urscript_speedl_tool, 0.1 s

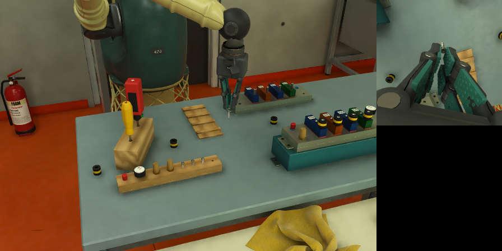R 116 522 992, 0 100 0, -95 0 31, 8. Base. Camera 677, -1 52 85, 100 2 0

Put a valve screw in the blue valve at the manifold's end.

speedl(in_tool([-0.148, -0.028, -0.010, 0.06, -0.04, -1.47]), a=5)
rq_move(255)
set_base([0.000, 0.000, 0.00])
